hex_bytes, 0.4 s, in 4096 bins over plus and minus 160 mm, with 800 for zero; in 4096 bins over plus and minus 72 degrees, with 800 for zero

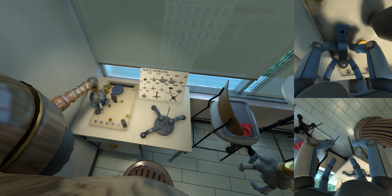R 558 768 31, 0 100 0, -95 0 31, 80, tips 0 -50 179, 50 0 179, 0 50 179, -50 0 179. L -423 1004 579, -5 99 -13, 92 10 39, 60, tips 0 40 179, 39 0 179, 1 -39 179, -40 0 178. Base. Camera 1902, 0 84 55, 100 0 0

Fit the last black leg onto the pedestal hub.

80080080080080080097E800800800800800800800800800800800800800800800800800800DE480073180376C7FF7FE7FE8937FE8B97FF804800800800
